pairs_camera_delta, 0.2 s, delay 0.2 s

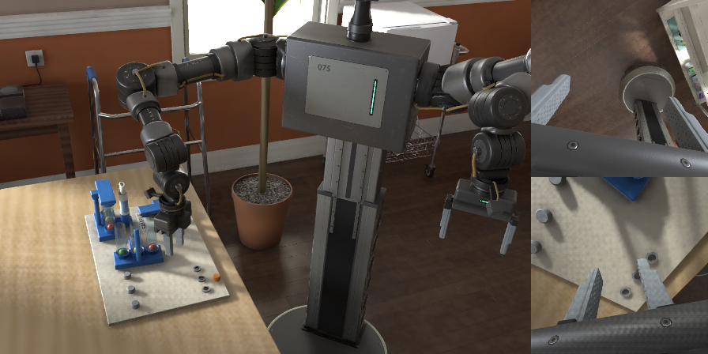R -244 184 1562, -4 85 52, 41 -46 79, 42. L 428 127 1200, -3 86 52, -92 -23 32, 110. Base. Camera 1091, 4 -86 -52

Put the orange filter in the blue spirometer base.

R: position x=+87 y=+39 z=+15 rotation rx=-0.1 ry=+2.9 rz=+1.4 | L: position x=+0 y=+0 z=+0 | base forward=+0 left=+0 turn_left=+0.0
